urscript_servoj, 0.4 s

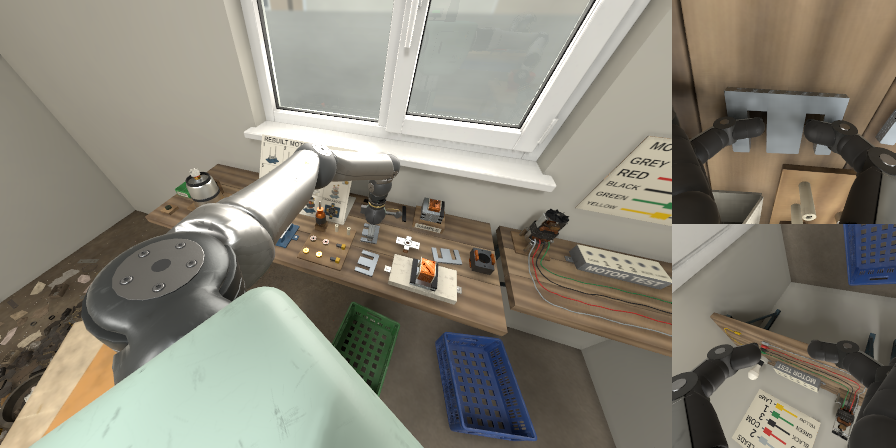R joints 91 83 -105 126 -59 -44 9, 515 -448 152, 58 -28 -76, -25 83 -50, 38, tips 0 -29 129, 23 102 129, 0 27 131, -23 101 131. L joints 83 33 -112 47 -68 14 138, 636 388 6, -3 -1 -100, -86 -51 3, 32, tips 0 26 128, 23 -100 132, 0 -23 129, -23 -102 130. Torso joints 733. Base. Head 45 46. Camera 111 57 681, 49 50 -72, 71 -70 0
servoj([1.5908, 1.4426, -1.8277, 2.1999, -1.0345, -0.7758, 0.1539]) # right
rq_move(178) # right
set_thumb([0.000, -0.029, 0.129]) # right
set_index([0.023, 0.102, 0.129]) # right
set_middle([0.000, 0.027, 0.131]) # right
set_ring([-0.023, 0.101, 0.131]) # right
servoj([1.4463, 0.5717, -1.9573, 0.8139, -1.1833, 0.2426, 2.4073]) # left
rq_move(191) # left
set_thumb([0.000, 0.026, 0.128]) # left
set_index([0.023, -0.100, 0.132]) # left
set_middle([0.000, -0.023, 0.129]) # left
set_ring([-0.023, -0.102, 0.130]) # left
set_torso([0.733])
set_base([0.000, 0.000, 0.0000])
set_head([0.7934, 0.7984])

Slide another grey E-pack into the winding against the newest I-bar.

servoj([1.5910, 1.4405, -1.8274, 2.1983, -1.0360, -0.7751, 0.1552]) # right
rq_move(179) # right
set_thumb([0.000, -0.028, 0.129]) # right
set_middle([0.000, 0.027, 0.130]) # right
set_ring([-0.023, 0.103, 0.129]) # right
servoj([1.4369, 0.5660, -1.9586, 0.8024, -1.1783, 0.2458, 2.4037]) # left
rq_move(232) # left
set_thumb([0.000, 0.022, 0.127]) # left
set_index([0.023, -0.101, 0.130]) # left
set_middle([0.000, -0.015, 0.128]) # left
set_ring([-0.023, -0.100, 0.131]) # left
set_base([0.000, 0.000, -0.0001])
set_head([0.7917, 0.7985])
